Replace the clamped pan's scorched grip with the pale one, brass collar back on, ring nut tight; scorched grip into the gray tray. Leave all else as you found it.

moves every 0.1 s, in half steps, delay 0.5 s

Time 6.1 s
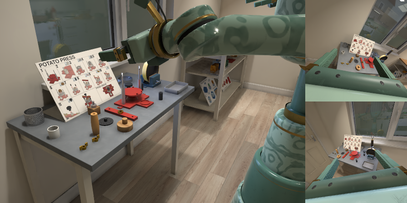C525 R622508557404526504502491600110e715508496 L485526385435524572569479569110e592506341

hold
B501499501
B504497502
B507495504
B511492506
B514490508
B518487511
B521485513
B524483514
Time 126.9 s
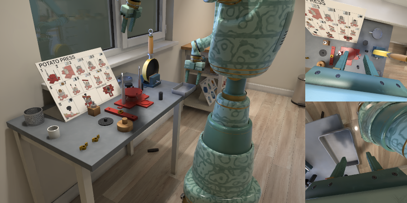C525 R563616575489598483584500445060e619552636 L469542559473594520558500582046e495490477

hold
B498501501
B493503505
B484505511
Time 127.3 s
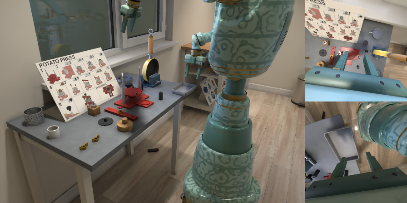C525 R563611575489598483584500445060e618551637 L469542559473594520558500582046e495490477

B475508517
B467512522
B460514527
B454516531
B449517534
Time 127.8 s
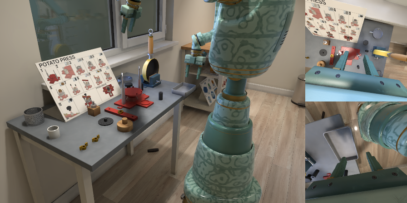C525 R563611573489598483584500446060e619551635 L470542557473594519557500582046e498490472

B446518536
B444518538
B444518538
B446518536
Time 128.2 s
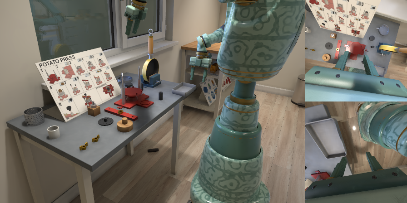C525 R571611556491598482588500452060e622551621 L479542533471594517551500586046e514490449

B449517534
B454516531
B460514527
B468511522
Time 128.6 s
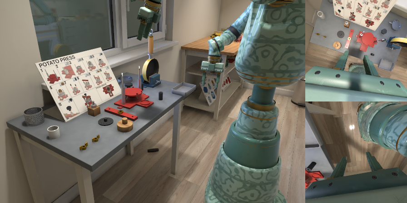C525 R585611533492598481593500462060e628551603 L496542500469594514541499591046e540490420

B476508516
B485505510
B493502505
hold
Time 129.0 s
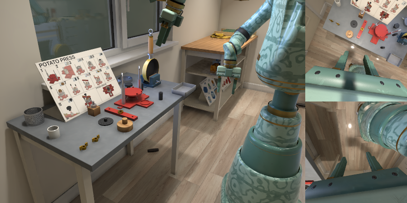C525 R600611513494598481596500471060e635551588 L515542471468594511532499595046e565490398

hold
hold
hold
R502500499 L502500499
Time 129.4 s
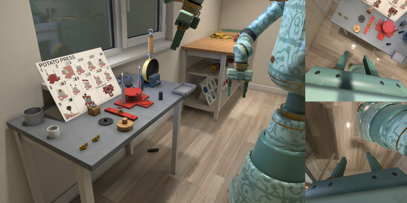C525 R607611505495598480597500476060e638551582 L524542460467594510528499596046e574490390

R500508500e498506501 L500508500e500510500
R500520500e496520502 L500520500e497526499
R500532500e495534503 L500534500e495542498
R502542499e496542502 L500544500e495550498
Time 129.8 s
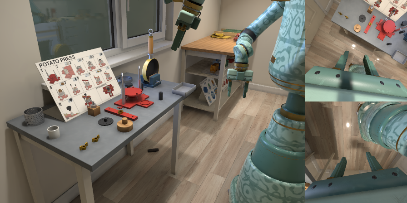C525 R606611505495598480597500476060e638551582 L523542460468594510528500596046e574490390

R502552499e498546501 L500554500e495554498
R502550499e498546501 L500550500e495552498
R500542500e496544502 L500542500e495548498
R501538502e495542503 L502538499e495544498
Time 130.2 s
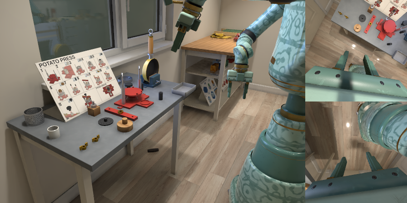C525 R606615505495598480597500476060e637555583 L523545460468594510528500596046e574495390

R501540502e495544503 L503540501e493546499
R500544500e496546502 L501542502e493548499
R500542500e496546500 L500542500499500498500e493546499
R502538499e494544501 L500538500e492544497
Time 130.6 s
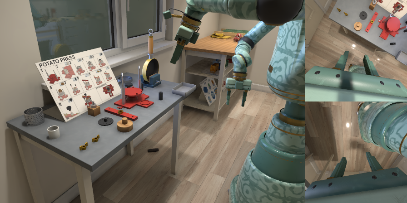C525 R606625505495598480597500476060e637564583 L523556460468594510528500596046e572506390

R500538500e495544503 L500536500e494544497
R500538500e495544503 L502538499e493546495
R500540500e495546503 L502540499e493548495
R500534500e493546504 L503532501501500502500e493544495
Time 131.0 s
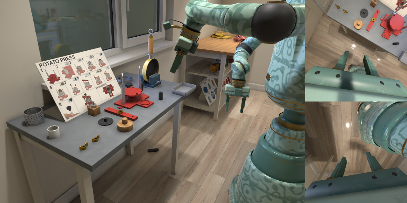C525 R606634505495598480597500476060e636574583 L523566460468594510527500596046e571516389

R500522500e493538504 L501518502e494534497
R500508500 Le496518497
L502500499
hold
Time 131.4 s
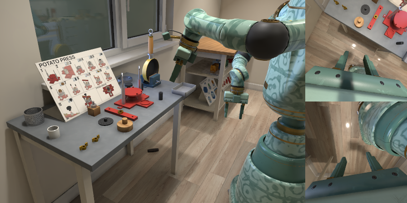C525 R606644505495598480597500476060e635584584 L523575460468594509528500596046e569526388

hold
hold
R500500500
R497500499501500502500
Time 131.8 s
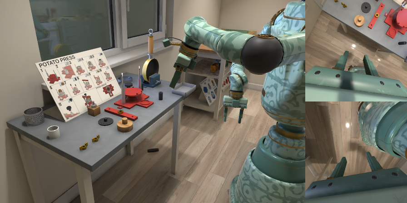C525 R606647505495598480597500476060e634589585 L523577460467594510528499596046e568530388

R487502500501504506500
R472504503502508512500e511508494
R456504507504510520500e516512492
R443502512505512527500e519514490
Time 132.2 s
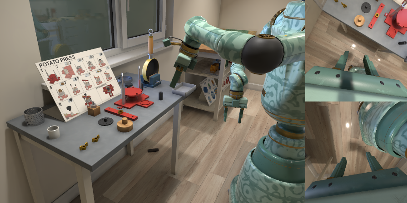C525 R606647505495598480597500476060e634589584 L523577460468594510528500596046e568531388

R432500518506518533500e523516488
R424498527508522537500e527518486
R418492537511522542500e529522482
R414486547515524546500e534524480
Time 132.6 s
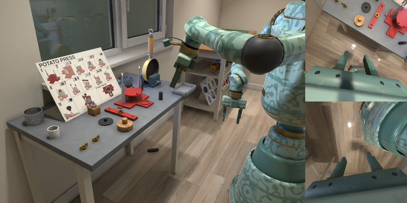C525 R602647506488598482596506472060e635590583 L523577460468594510528500596046e568530388

R418480559519526549500e538522478
R427474568522528550500e542522478
R438468576523528549500e546522476
R451462582530526548500e546520476
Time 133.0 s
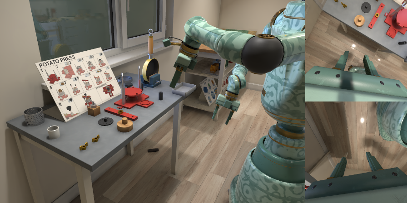C525 R587647510463592490587530461060e640594580 L523578460468594510528500596046e568531388

R466458586533526546500e546518476
R478456584534524543500e548516475
R493456576536520538500e546514476
R504456568538518534500e544510477
